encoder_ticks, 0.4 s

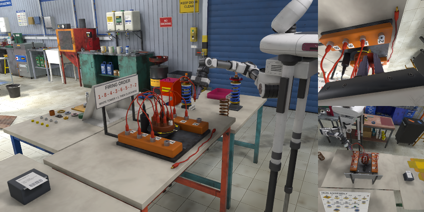R joints 51 95 -72 122 113 -73 -29, 618 184 213, -2 50 -86, -98 -19 -8, 16. Torso joints 621. Base. Camera -292 1429 662, 67 -68 -31, -72 -69 -4
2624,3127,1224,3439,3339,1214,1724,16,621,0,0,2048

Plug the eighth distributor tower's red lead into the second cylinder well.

2671,3074,1146,3570,3248,1341,1877,0,619,0,0,2048
